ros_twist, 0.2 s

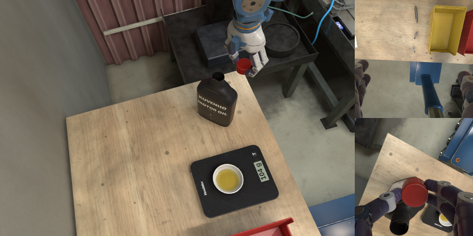R 477 -578 234, -8 0 -100, -50 86 4, 29, tips 0 -24 144, 12 22 146, -12 22 146. L 547 224 460, 0 0 -100, 0 -100 0, 126, tips 0 75 145, 12 -74 147, -12 -74 147. Camera 716 -167 838, -5 -46 -89, -96 26 -8

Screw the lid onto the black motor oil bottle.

right_twist: {linear: {x: 0.161, y: 0.016, z: 0.130}, angular: {x: 0.04, y: -0.13, z: 0.46}}
right_gripper: {position: 0.015}
right_thumb: {thumb_x: 0.000, thumb_y: 0.000, thumb_z: 0.000}
right_index: {index_x: 0.000, index_y: 0.000, index_z: 0.000}
right_middle: {middle_x: 0.000, middle_y: 0.000, middle_z: 0.000}
left_twist: {linear: {x: 0.000, y: 0.000, z: 0.000}, angular: {x: 0.00, y: 0.00, z: 0.00}}
left_gripper: {position: 0.126}
left_thumb: {thumb_x: 0.000, thumb_y: 0.000, thumb_z: 0.000}
left_index: {index_x: 0.000, index_y: 0.000, index_z: 0.000}
left_middle: {middle_x: 0.000, middle_y: 0.000, middle_z: 0.000}
